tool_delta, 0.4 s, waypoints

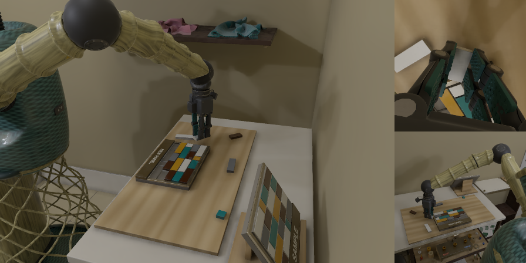R 6 552 1065, 0 100 0, 53 0 -85, 22. Base. Camera 617, -1 46 89, 100 2 0

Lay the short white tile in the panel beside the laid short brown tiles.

R365571491500500451495 B500500500
